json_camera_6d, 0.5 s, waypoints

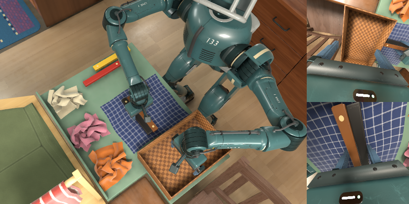R -62 51 1287, -4 42 91, -80 53 -28, 53. L 110 195 1026, -4 42 91, -61 -73 31, 110. Base. Camera 1212, 4 -42 -91
{"right": {"position": [-0.062, 0.051, 1.287], "rotation": [0.601, 0.735, -0.314, -0.798, 0.533, -0.280], "gripper": 0.053}, "left": {"position": [0.110, 0.195, 1.026], "rotation": [-0.794, 0.537, -0.284, -0.606, -0.733, 0.309], "gripper": 0.110}, "base": [0.000, 0.000, 0.000]}

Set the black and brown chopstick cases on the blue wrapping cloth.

{"right": {"position": [-0.063, 0.053, 1.294], "rotation": [0.601, 0.735, -0.315, -0.798, 0.533, -0.280], "gripper": 0.047}, "left": {"position": [0.110, 0.195, 1.026], "rotation": [-0.795, 0.537, -0.284, -0.606, -0.733, 0.309], "gripper": 0.110}, "base": [0.000, 0.000, 0.000]}
